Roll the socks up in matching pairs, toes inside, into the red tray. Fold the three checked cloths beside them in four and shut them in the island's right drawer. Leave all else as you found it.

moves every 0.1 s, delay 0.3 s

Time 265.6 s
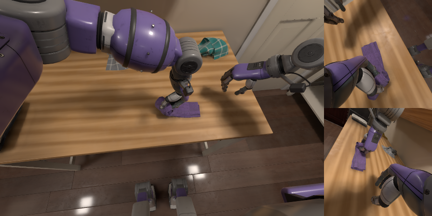C563 R567607323500600499411500545029t515525624i521569625m504569625r488570621e624527258 L504614309436574480429433478010t515468625i521443625m504444625r488449622e451532302 E494563

L504507500499505503500
L503506500e504511499
L503506500500501499500e499513499
Le497509499
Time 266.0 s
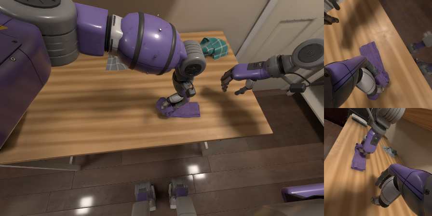C563 R567607323500600499411500545029t515525624i521569625m504569625r488570621e624527258 L505616309432571483431430482010t515468625i521443625m504444625r488449622e455533302 E494563

hold
L500500500
hold
hold
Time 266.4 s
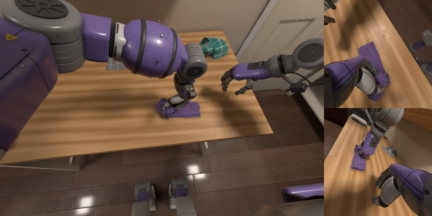C563 R567607323500600499411500545029t515525624i521569625m504569625r488570621e624527257 L506618309432572484430430483010t515468625i521444625m504444625r488449622e455537302 E494563

L500499500t500502500i500496501m500495501r499494501
L501498501500500499500t500510500i500486501m500486501r499482501
L502498501502500493500t500515500i500482500m500485500r500478500
L502498501503500486500i500484499m500484499r501480499
L502498501504500484500i500490499m500488499
L503499501503500486500i499492500m501491500
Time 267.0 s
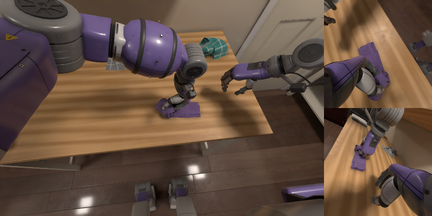C563 R567607323500600499411500545029t515525624i521569625m504569625r488570621e624527257 L506617309433573484429431483025t515475625i521435626m504435626r487437623e453537302 E494563

L504500501503500488500m500497500
L504500501502500489500m500501500
L504499501502500491500i500497500
L504499501502500492500
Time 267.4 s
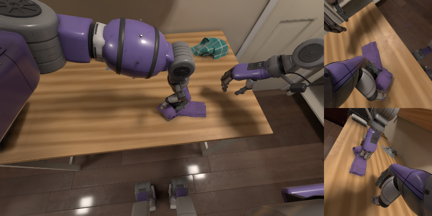C563 R567607323500600499411500545029t515525624i521569625m504569625r488570621e624527257 L508617310450586488417449480047t515484625i521422625m504420625r488422622e442537301 E494563

L504499501502500493500
L504500501501500494500i500501500e494500499
L504500501501500495500i500502500
L504500501501500496500i500503500
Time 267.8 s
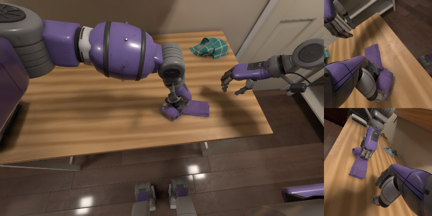C563 R567607323500600499411500545029t515525624i521569625m504569625r488570621e624527257 L510617310462592491411461478048t515484625i521419625m504422625r488422622e437539300 E494563

hold
L501500500500500499500
hold
hold
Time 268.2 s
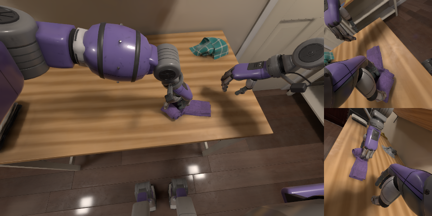C563 R567607323500600499411500545029t515525624i521569625m504569625r488570621e624527257 L512617311468594493408467478047t515484625i521422625m504422625r488422622e436539299 E494563

L502499500501500495500
L504497501503500490500
L505496501503500487500
L505496501503500487500
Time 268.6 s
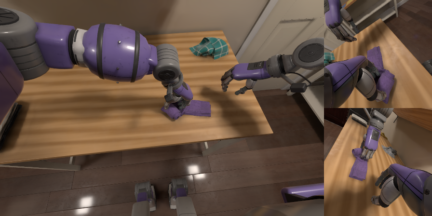C563 R567607323500600499411500545029t515525624i521569625m504569625r488570621e624527257 L513617311471595493407470478047t515484625i521422625m504422625r488422622e434540299 E494563

L504497501503500488500
L504498501503500489500
L504498501502500489500
L503498501502500489500
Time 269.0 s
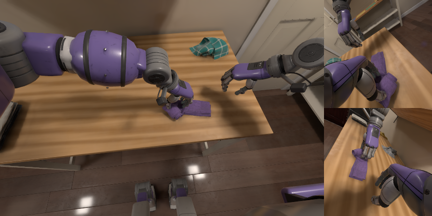C563 R567607323500600499411500545029t515525624i521569625m504569625r488570621e624527257 L515615311488599498403488477047t515484625i521422625m504422625r488422622e427543296 E494563

L503498501503500489500
L503498500503500490500
L502499501502500493500
hold
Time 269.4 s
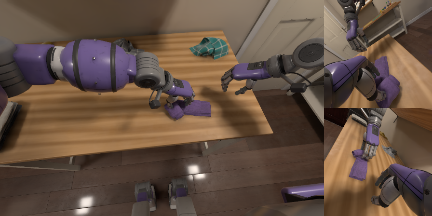C563 R567607323500600499411500545029t515525624i521569625m504569625r488570621e624527257 L518614312504600501403504477047t515484625i521422625m504422625r488422622e422547293 E494563

hold
hold
hold
hold
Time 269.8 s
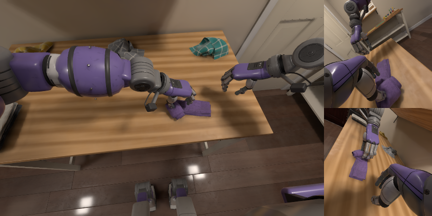C563 R567607323500600499411500545029t515525624i521569625m504569625r488570621e624527257 L518614312510599503403511477047t515484625i521422625m504422625r488422622e420549291 E494563

L500492500500500498500t500502500i500498500m500498500r500498500
L501484500501500495500t500507500i500493500m500493500r500493500
L500480500502500493500m500494500e490493496
L498481500502499493500
L488487499501496495500
L477494496501493496500
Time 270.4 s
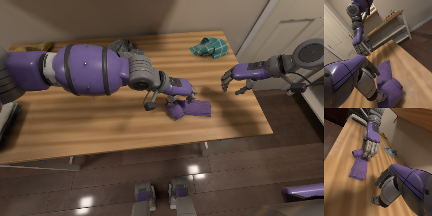C563 R567607323500600499411500545029t515525624i521569625m504569625r488570621e624527257 L519610312515599504404515477055t515488625i521418625m504418625r488417622e417547290 E494563

L471496495501491497500
L471497495500491498500
L471497496500490498500
L473497496501491498500
